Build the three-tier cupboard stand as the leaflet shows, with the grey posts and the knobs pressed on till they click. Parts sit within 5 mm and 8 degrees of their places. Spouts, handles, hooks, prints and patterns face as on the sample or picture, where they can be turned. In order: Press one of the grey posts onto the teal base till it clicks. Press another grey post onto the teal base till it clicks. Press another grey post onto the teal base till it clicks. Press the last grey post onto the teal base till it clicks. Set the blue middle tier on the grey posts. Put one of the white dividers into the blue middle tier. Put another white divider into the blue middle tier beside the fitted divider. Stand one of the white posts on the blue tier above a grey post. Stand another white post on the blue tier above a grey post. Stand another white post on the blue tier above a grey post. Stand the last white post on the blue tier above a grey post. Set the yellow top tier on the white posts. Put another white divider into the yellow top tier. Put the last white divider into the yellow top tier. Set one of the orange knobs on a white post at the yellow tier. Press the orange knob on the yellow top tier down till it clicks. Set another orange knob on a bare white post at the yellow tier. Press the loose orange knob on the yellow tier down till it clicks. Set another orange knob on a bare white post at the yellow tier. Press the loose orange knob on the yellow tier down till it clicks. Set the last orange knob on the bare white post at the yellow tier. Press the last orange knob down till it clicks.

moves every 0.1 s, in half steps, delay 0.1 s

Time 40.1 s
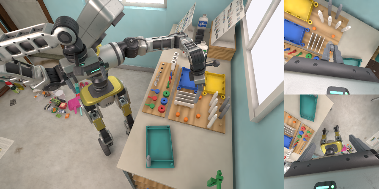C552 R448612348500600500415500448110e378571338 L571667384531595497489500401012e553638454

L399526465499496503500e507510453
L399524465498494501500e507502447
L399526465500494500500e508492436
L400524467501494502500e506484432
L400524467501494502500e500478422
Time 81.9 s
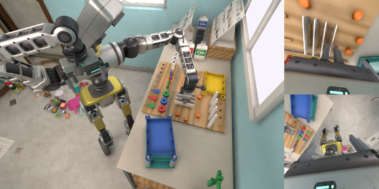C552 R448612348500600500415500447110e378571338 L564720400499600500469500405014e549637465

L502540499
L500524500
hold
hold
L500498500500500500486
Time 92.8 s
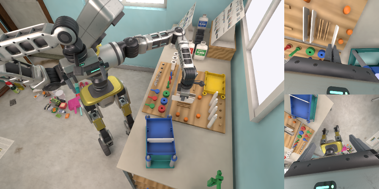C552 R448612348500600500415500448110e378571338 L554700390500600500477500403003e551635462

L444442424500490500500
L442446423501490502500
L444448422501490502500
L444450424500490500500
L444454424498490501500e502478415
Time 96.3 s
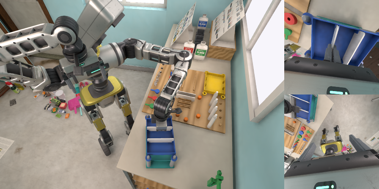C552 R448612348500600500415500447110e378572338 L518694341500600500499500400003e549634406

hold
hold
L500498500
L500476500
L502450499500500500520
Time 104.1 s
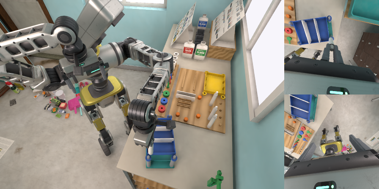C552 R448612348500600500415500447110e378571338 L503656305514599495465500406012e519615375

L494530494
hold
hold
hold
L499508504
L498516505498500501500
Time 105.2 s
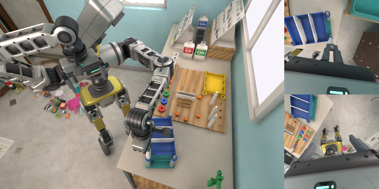C552 R448612348500600500415500447110e378571338 L502664305514599494465499406012e521619375

L501536497
L501536496
L501536496
L501536496
L502540495
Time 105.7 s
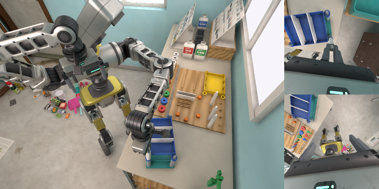C552 R448612348500600500415500448110e378571338 L502667305514599494465499406012e521620374

L502542495
L501540496
L501530497
L502518499
L500516500
hold
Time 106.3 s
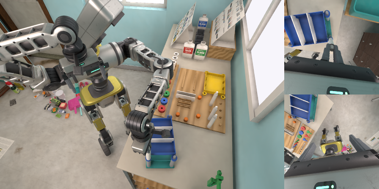C552 R448612348500600500415500448110e378571338 L502667304515599494465499406012e521620374

hold
L500508500
L501502502501500502517
L501500502
hold
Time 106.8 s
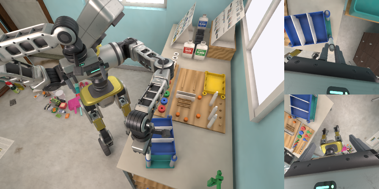C552 R448612348500600500415500448110e378571338 L502667305514599494465499406029e521620375

hold
L498496501
L500474500
L500446500500500500505
L508430506
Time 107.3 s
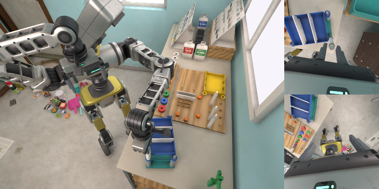C552 R448612348500600500415500447110e378571338 L502662305514599494465499406029e520618375

L520430514
L541448528501502502500e526470527
L555470538
L566498545503502501500
L570520550503502503500
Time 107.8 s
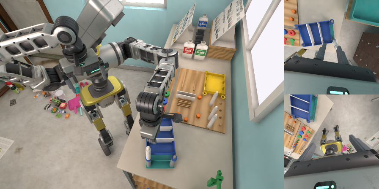C552 R448612348500600500415500447110e378571338 L512650311513599494464499407034e525612380

L577534552501502504500
L582538554501502504500
L583538556503504503500e554520566
L581538557
L582538559501502504500
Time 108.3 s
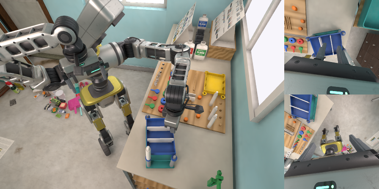C552 R448612348500600500415500447110e378571338 L535660327510599495461500408034e544619399

L583538558501502504500
L583536556501502504500
L581538557503502503500
L583538556503502503500e520516559
L583538556503504501500e516512554
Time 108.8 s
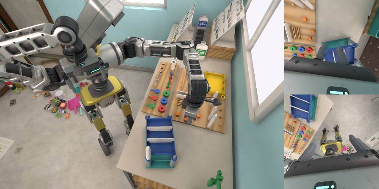C552 R448612348500600500415500448110e378571338 L554669341506600497460500409034e551625413

L583536556501504502500
L581538557501502504500
L583536558501502504500
L583536556503502501500
L583538556503502501500
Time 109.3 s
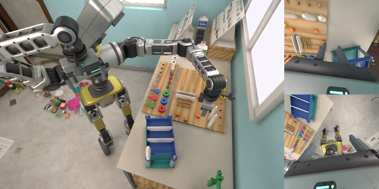C552 R448612348500600500415500447110e378571338 L577679356503600498457499410034e555629426

L581538557501502504500
L581538557501502504500e500508513
L578536554503502501500
L563528542503504501500
L545520531
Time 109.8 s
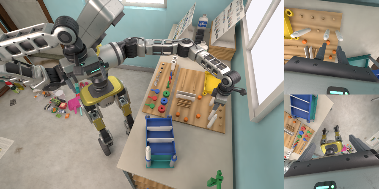C552 R448612348500600500415500447110e378571338 L598689371500600500455500411034e555633430

L522510516
hold
hold
hold
L502520499
L502540499
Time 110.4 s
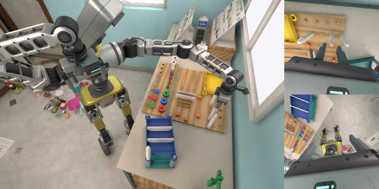C552 R448612348500600500415500448110e378571338 L602691374500600500454500411034e555634429

L500546500
L500538500
L498522501
hold
hold
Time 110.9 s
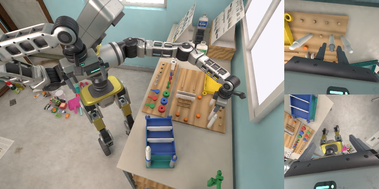C552 R448612348500600500415500448110e378571338 L602700374500600500454500411034e555638428

L500500500500500500466
hold
hold
hold
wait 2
L500470500
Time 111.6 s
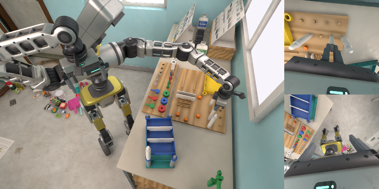C552 R448612348500600500415500447110e378571338 L602700374500600500454500411012e555638428

L497440499
L484424497
L465428497e500468525
L440438493
L418450488
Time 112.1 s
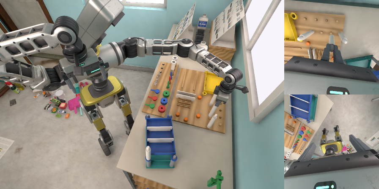C552 R448612348500600500415500447110e378571338 L599686373501600500454500411012e555632432

L404454486
L398454486
L396454487501502502500
L397454485
L397452485e498480501
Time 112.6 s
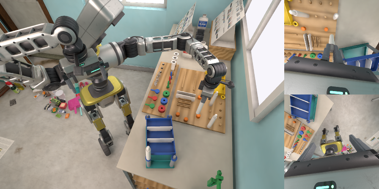C552 R448612348500600500415500448110e378571338 L571672370501600500454501411012e555628439

L395452485
L395452485
L395454485499502503500
L395456483
L393462484500502500500e495472460
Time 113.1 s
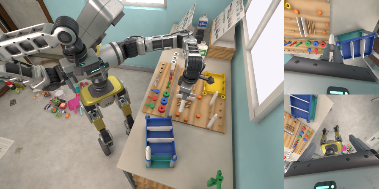C552 R448612348500600500415500448110e378571338 L547661367501600500453500412012e555624436

L393464484e491470450
L394466486e488468447
L398470486e486470446
L404478486501502502500e484472446
L415504487
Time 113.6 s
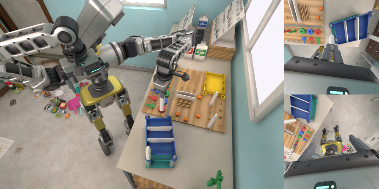C552 R448612348500600500415500448110e378571338 L516650362501600500452500412012e551615420

L428528489
L453546493
L475546496
L491530499
hold
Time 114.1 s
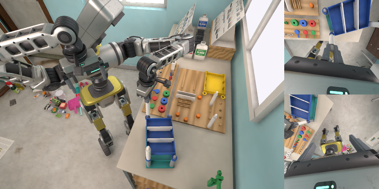C552 R448612348500600500415500447110e378571338 L502659360500600500452500412012e550617413

hold
hold
L503510501
L503520501
L501524502
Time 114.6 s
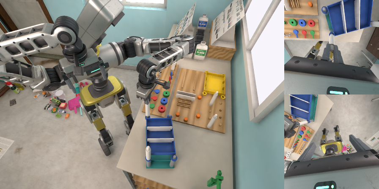C552 R448612348500600500415500447110e378571338 L503661360500600500452500412012e550618413

L500522500
L500524500
L500528500
L500532500
L501530497
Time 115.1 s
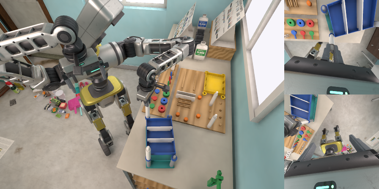C552 R448612348500600500415500447110e378571338 L502666361501600500452500413012e551620413

L501526497
L501526497
L501530497
L501534497
hold
hold
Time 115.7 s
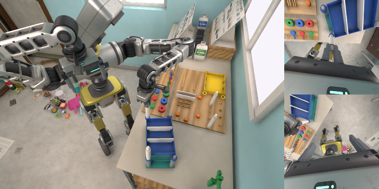C552 R448612348500600500415500447110e378571338 L502667360501600499451500413012e551621413

L501526497
L502518499
hold
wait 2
L500508500
L500502500501500502517
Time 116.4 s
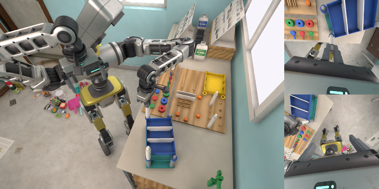C552 R448612348500600500415500447110e378571338 L503667360501600499451500413012e551621413

L500500500
hold
hold
L500496500
L500472500e496480501
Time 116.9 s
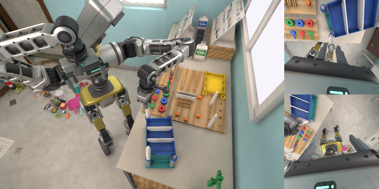C552 R448612348500600500415500447110e378571338 L502667360500600500451500413029e551621413

L503446501500500500505e495470504
L513434502499500498500e494468508
L527434499
L549448500499502498500
L566470501499502498500
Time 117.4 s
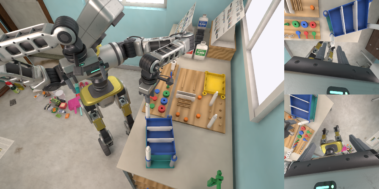C552 R448612348500600500415500447110e378571338 L508652360501600499451500413034e550614417

L580500500499502496500
L589526499499502496500
L593540500499502496500
L596544501496500495500
L597544500496502495500
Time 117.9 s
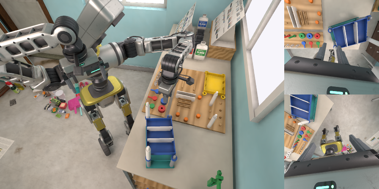C552 R448612348500600500415500447110e378571338 L532657360503600497450500414034e554621427

L597544500498502494500e506518536
L597544500498502494500
L597542500
L596542501497502497500
L597542498496502495500
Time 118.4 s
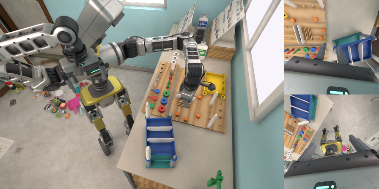C552 R448612348500600500415500447110e378571338 L555668361506600496448500414034e555625433

L597544498496502495500
L597544500498502494500
L596542501498502494500
L595542499496502495500
L589544499e500508477
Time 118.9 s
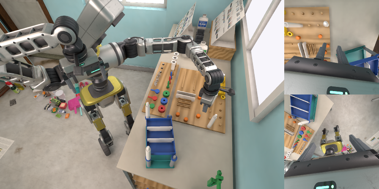C552 R448612348500600500415500447110e378571338 L584681361510599493446500416034e555631433

L578544499497502497500
L556542496
L533540497
L514524497499500498500
hold
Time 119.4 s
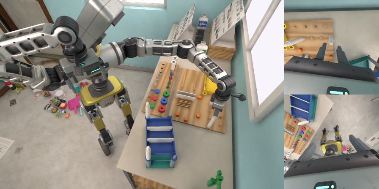C552 R448612348500600500415500448110e378571338 L597691361512599492446499416034e555634428

hold
hold
hold
hold
L501520497
L501540497
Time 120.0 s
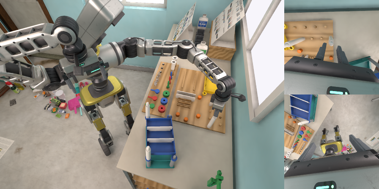C552 R448612348500600500415500448110e378571338 L597691361512599492446500416034e555634428

L501546497
L503538497
L502522499
hold
hold
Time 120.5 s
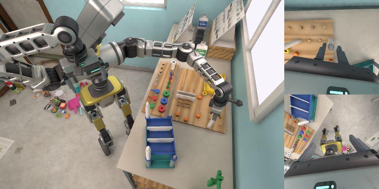C552 R448612348500600500415500447110e378571338 L598700360512599492446500416034e555638427

L500500500500500500466
hold
hold
hold
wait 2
L500472500
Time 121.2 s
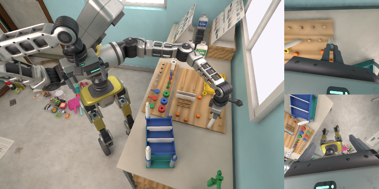C552 R448612348500600500415500447110e378571338 L598700360512599492446500416012e555638427

L497442499
L489426491
L476428479e497468492
L457436460500502500500
L439446445500504500500
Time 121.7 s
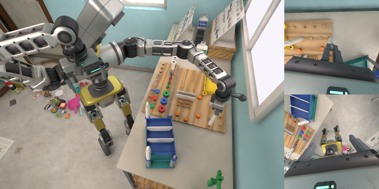C552 R448612348500600500415500447110e378571338 L595686358512599492446500416012e555633427

L428450438
L425450437500502500500
L423450436500504500500e487476450
L425448435500504500500e482470447
L425448435500504500500e478470442
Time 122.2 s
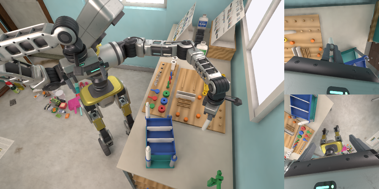C552 R448612348500600500415500448110e378571338 L575671341512599491443500418012e552625414

L425450435e473472440
L425450435500502500500
L425450435500504500500
L425450435
L425452435500504500500
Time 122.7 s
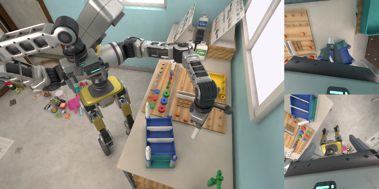C552 R448612348500600500415500447110e378571338 L554657323512599491440500420012e542618396

L428460438
L433472441500502500500
L441502446498502501500
L448530454e465504466
L467546471500502500500e482514479
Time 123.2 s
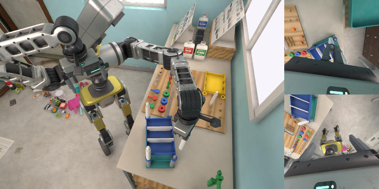C552 R448612348500600500415500447110e378571338 L538651309512599491439500421012e530615383

L482544485
L494530494
hold
hold
hold
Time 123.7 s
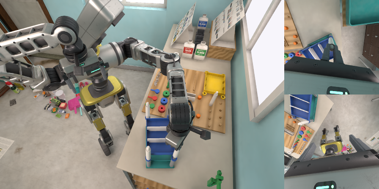C552 R448612348500600500415500447110e378571338 L533659304512599491438500421012e528618380

L500508500
L500516500498500501500
L500522500
L500522500
L500524500
